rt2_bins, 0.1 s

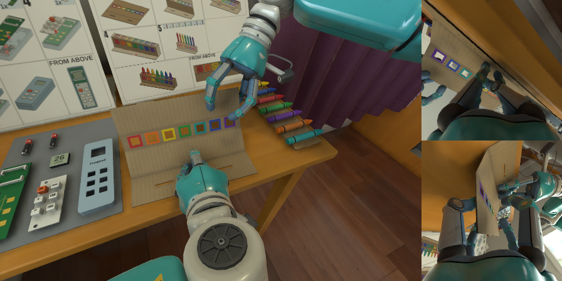R 421 -147 92, -27 56 -79, -30 73 62, 47, tips 0 -30 123, 30 0 123, 0 30 123, -30 0 123. L 356 -72 14, 87 -10 -48, -47 5 -88, 0, tips 0 -20 113, 13 0 130, 0 -24 130, -14 0 129. Base. Head -20 47. Camera 150 -27 314, 64 -23 -73, -34 -94 0

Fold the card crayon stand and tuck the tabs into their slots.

0 124 130 128 113 125 142 160 128 128 128 128 128 128 128 128 128 128 128 128 128 128 128 128 128 128 255 128 128 128 128 128 128 128 128 128 128 128 128 128 128 128 128 128
